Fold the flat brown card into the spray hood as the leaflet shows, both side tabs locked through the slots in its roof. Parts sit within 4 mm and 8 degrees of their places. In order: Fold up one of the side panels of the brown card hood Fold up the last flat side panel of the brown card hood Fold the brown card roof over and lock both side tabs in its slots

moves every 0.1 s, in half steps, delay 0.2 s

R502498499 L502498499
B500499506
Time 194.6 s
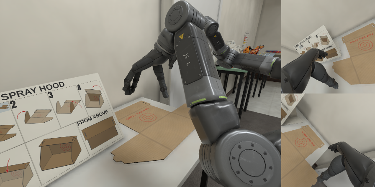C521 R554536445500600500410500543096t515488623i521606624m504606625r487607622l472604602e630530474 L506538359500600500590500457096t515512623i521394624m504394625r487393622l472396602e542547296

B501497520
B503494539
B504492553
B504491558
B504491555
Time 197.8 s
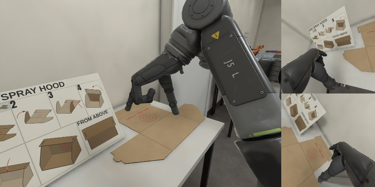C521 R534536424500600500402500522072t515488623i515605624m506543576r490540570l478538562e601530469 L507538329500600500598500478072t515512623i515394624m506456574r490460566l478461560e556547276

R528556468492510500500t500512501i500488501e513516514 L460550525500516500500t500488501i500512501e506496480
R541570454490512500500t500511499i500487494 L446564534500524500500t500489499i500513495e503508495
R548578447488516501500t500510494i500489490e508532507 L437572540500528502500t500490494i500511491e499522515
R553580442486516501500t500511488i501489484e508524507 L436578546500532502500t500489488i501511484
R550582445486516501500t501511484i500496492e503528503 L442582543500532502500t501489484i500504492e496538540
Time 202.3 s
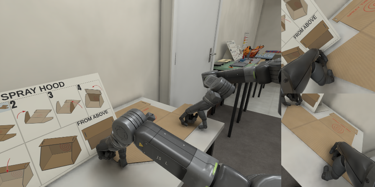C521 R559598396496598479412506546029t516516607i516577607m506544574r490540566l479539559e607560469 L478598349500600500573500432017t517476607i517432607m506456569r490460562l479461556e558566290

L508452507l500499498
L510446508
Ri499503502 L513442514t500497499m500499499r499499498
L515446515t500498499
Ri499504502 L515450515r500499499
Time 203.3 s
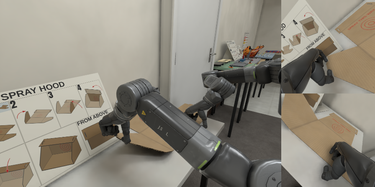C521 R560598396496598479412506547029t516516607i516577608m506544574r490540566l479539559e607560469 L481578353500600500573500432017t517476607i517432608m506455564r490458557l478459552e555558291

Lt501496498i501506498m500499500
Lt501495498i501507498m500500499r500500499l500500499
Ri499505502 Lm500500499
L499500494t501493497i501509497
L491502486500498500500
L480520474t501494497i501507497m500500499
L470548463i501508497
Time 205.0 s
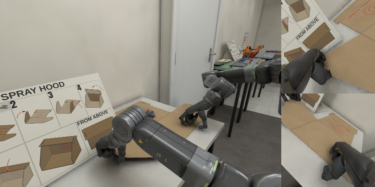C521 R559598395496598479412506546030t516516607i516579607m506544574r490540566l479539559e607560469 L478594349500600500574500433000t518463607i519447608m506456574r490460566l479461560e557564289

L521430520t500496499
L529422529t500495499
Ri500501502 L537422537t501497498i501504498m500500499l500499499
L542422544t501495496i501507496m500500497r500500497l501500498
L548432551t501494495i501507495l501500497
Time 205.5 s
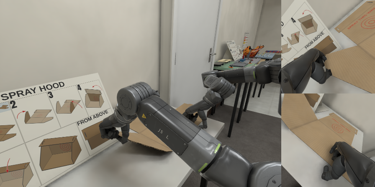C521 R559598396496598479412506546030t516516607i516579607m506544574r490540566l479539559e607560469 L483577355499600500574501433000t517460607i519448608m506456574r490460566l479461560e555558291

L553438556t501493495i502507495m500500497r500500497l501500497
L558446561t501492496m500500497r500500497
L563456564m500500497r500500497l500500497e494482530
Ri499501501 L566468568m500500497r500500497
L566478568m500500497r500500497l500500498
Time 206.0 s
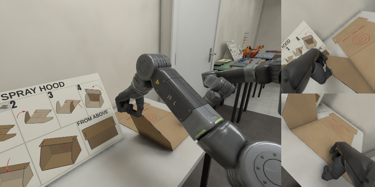C521 R559598396495598479412506547030t516516607i516578608m506544574r490540566l479539559e607560469 L496563370500600500574500433000t517460606i519450607m507456569r490460561l479461555e553553297

L566492570502500498500m500500497r500499497l500499498
L566504570503500497500m500500497
L566516568503500495500m500500497l500499498
L563526564505500495500m500499498r499499499l500499499
L560536563507500494500l500499499
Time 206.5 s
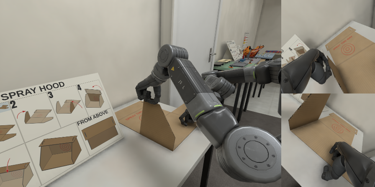C521 R559598396495598479412506546030t516516607i516578608m506544574r490540566l479539559e607560469 L512562387501600502574500433000t517460606i519450607m507456564r491459557l479460552e554554307

L555548558507500494500m500499499r500499499l500499499
L552558554507500494500r500499499
Ri500500501 L547566547507500494500r500498499
L541572540507500492500
L534578534507500494500
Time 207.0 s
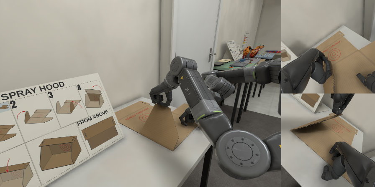C521 R559598396495598478412506546030t516516607i516578608m506544574r490540566l479539559e607560469 L526575402506600507574500433000t517460606i519450607m507455563r490457556l478459551e558564315

L526576525e521542502
L518564517e516532497
L510542508
L504520501
L502504498
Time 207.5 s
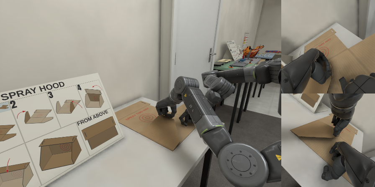C521 R559598396495598478412506546030t516516607i516578608m506544574r490540566l479539559e607560469 L532592409509599510574500433000t517460606i519450607m507455563r490457556l478459551e562574316

hold
Ri499501501
hold
hold
hold
hold
Ri499500501
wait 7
L500498498
hold
hold
hold
hold
L502494498
L496478493
L491456488
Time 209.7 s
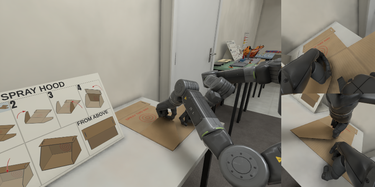C521 R559598396495598478412506546030t516516607i516578607m506544574r490540566l479539559e607560469 L532593409509599510574500433000t517460606i519450607m507455563r490457556l478459551e562574316

L484436481
L478426474
L470420465
L467424460
L467424458
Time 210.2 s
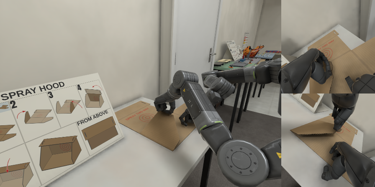C521 R559598396495598478412506546030t516516607i516578608m506544574r490540566l479539559e607560469 L528580405509599510574500433000t517460606i519450607m507455563r490457556l478459551e559566314

L467426460
L475432470
L483442479
L486468483
L486494481
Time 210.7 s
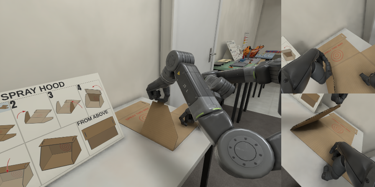C521 R559598396495598478412506546030t516516607i516578607m506544574r490540566l479539559e607560469 L520562396509599510574500433000t517460606i519450607m507455563r490457556l478459551e555556312

L482512475
Ri499501501 L477514470
L470506463
L465494458
L470488463
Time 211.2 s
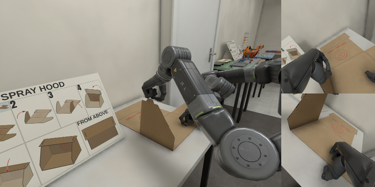C521 R559598396495598478412506546030t516516607i516578607m506544574r490540566l479539559e607560469 L515562390509599510574500433000t517460606i519450607m507455563r490457556l478459551e554557308

L480490474
L486492483
L489494486
L491496488
L494498491
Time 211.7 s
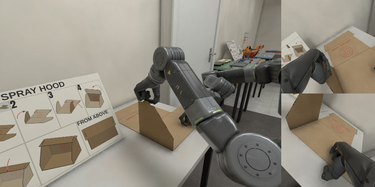C521 R559598396495598478412506546030t516516607i516578607m506544574r490540566l479539559e607560469 L509560383509599510574500433000t517460606i519450607m507455563r490457556l478459551e554555304

hold
hold
L507498505
L512500510e498496502
L512500510
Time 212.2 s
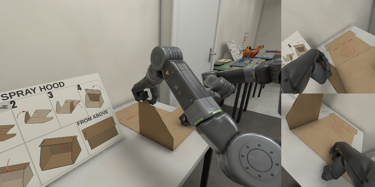C521 R559598396495598478412506546030t516516607i516578607m506544574r490540566l479539559e607560469 L507560382509599510574500433000t517460606i519450607m507455563r490457556l478459551e554555304

hold
L504498501
hold
L502498500
hold
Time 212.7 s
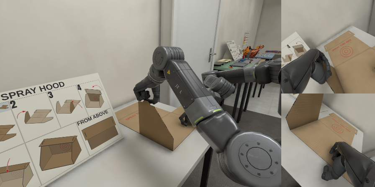C521 R559598396495598478412506546030t516516607i516578607m506544574r490540566l479539559e607560469 L509560384509599510574500433000t517460606i519450607m507455563r490457556l478459551e554555304

hold
L499468496
L494442491
L480444476
L469474462
L464504456500498498500
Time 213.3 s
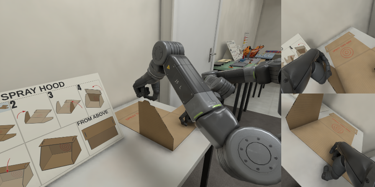C521 R559598396495598478412506546030t516516607i516578607m506544574r490540566l479539559e607560469 L508553383509599510574501433000t517460606i519450607m507455562r490457556l478459551e553550305

L470522463
Ri499500501 L486538481
L502540498
L512528510
L515510513
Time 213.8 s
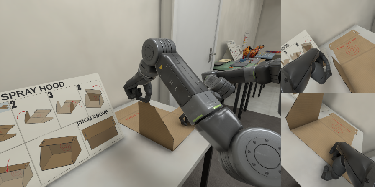C521 R559598396495598479412506546030t516516607i516578607m506544574r490540566l479539559e607560469 L501557375509599510575500433000t517460606i519450607m507455563r490457556l478459551e553553300

L513500512
L508498507
hold
hold
L496498493
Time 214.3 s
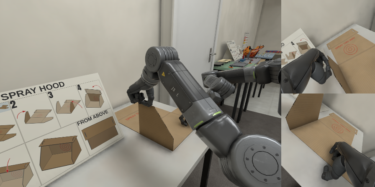C521 R559598396495598478412506546030t516516607i516578607m506544574r490540566l479539559e607560469 L504560378509599510575500433000t517460606i519450607m507455563r490457556l478459551e553554301

L491498488
L491498488
hold
L502498498
hold
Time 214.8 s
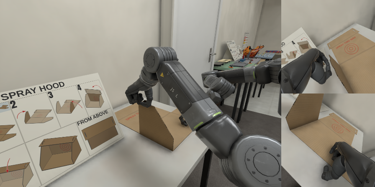C521 R559598396495598479412506546030t516516607i516578607m506544574r490540566l479539559e607560469 L502560376509599510575500434000t517460606i519450607m507455563r490457556l478459551e553554300

hold
R505480503t501505499i501495500 L502478498t501495497i501504497m500500501r500501501l500500501
R509460512 L502458502t500506500i499491500m500502504r500502503l501502502
R517446541504504499500t501505500i501495500 L518442517t498518502i497477501m499501507r500503508l501502505
R529452571508506498500t500503500i500495500 L536446533t498523502i497475501m499501510r500501505l501502507
R536468595509510496500i500495500 L559470547497504503500i498483500r500500503e499480525
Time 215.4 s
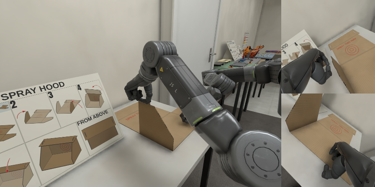C521 R561592399496598479412507547022t517521606i517573608m506544574r490540566l479539559e608556472 L503554377509599510575500433004t517467607i518440608m506456567r490459560l479460553e553550302

R538486602509510496500i500495500 L574504550491508504500m500500504r500500502l500500503e499488513
R538494604509512496500t501502500i501495500 L582538538483512506500t499503499e501502504
R538496604509512496500t501503500i501495500 L582554519479514507500r500500502l500500501e500506492
R537494605510512498500t501504500i501495500 L577566498485514505500t501501500r500500502e502516471
R538494602510510498500t500504500i500495500 L567572478490508502500t501500500e505534458
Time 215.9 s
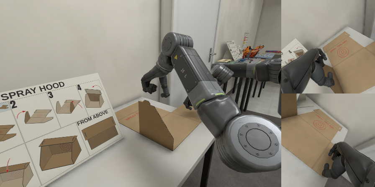C521 R570588425497599487417505556015t517524606i518565608m506543574r490540566l479539559e631548486 L520556387505600499570496428029t515484607i516423608m506456574r490459564l479461559e552548305

R538494602512510498500t500504500i500495500 L560578465e510552451
R538496604511510496500t500504500i500495500 L555580460
R536504603511512496500t500504500i501495500 L549582459
R531514598512512498500t500504500i501495500 L545582462
R520546574508508498500t500504500i501495500 L540584465
